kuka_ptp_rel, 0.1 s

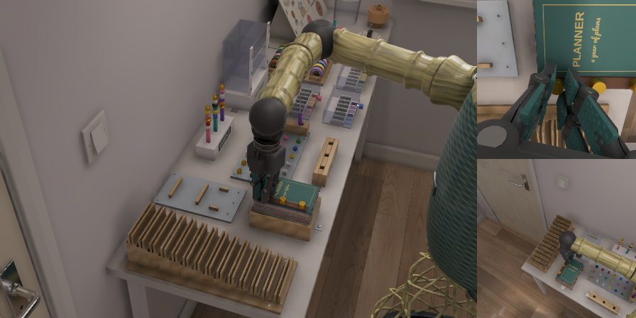R joints 87 30 95 118 -90 -95 -160, 596 23 121, 0 0 -100, -92 39 0, 13. Torso joints 563. Base. Camera 425 1061 1091, 17 -75 -64, -97 -23 1

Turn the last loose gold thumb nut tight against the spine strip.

PTP_REL {A1 -0.78, A2 0.00, A3 -0.06, A4 0.08, A5 -0.84, A6 0.11, A7 10.72}
GRIP(0.4)
SET_torso({t1 7.7})
